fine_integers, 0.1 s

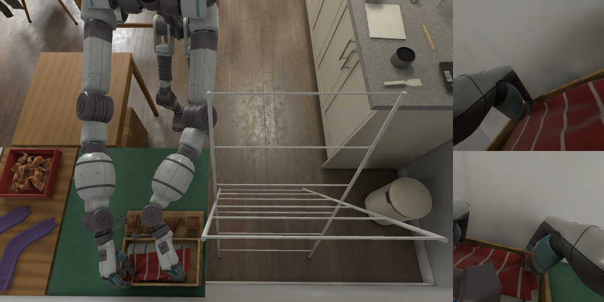R 1146 15 47, 42 47 -78, 88 0 48, 13, tips 22 34 153, 23 81 155, 9 54 93. L 1116 211 50, 49 42 -76, -66 -40 -64, 0, tips 17 -44 152, 25 -62 154, 9 -56 78. Base. Camera 1060 394 1210, -37 -4 -93, -9 100 -1
114571,1516,4738,19490,22176,10484,1318,2154,3427,15284,2298,8129,15485,876,5441,9263,111643,21121,5000,-21695,11685,-3199,0,1748,-4373,15206,2535,-6233,15436,887,-5619,7822,0,0,0

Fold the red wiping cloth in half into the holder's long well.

114655,1558,4454,19498,22176,10485,1331,2168,3424,15283,2309,8127,15507,799,5438,9248,111801,21157,4786,-21693,11685,-3199,0,2298,-5873,14756,2835,-4582,14735,887,-5509,8130,-4,-1,0
